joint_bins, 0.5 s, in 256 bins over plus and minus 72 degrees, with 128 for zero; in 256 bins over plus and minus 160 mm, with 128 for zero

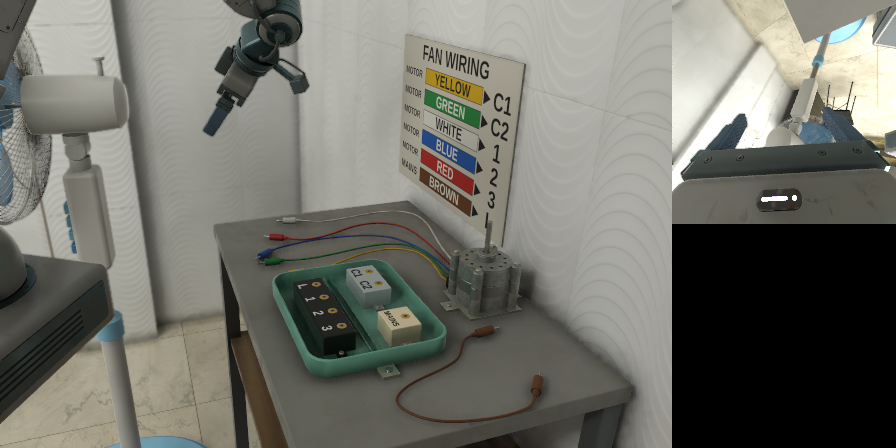R joints 33 26 -2 103 48 68 20, 536 -147 252, 31 61 -73, -92 -1 -40, 110. Torso joints 551. Base. Camera -452 -597 491, 89 22 -40, 24 -97 0

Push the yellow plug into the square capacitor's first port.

140 158 129 102 93 149 117 255 128 128 128 128
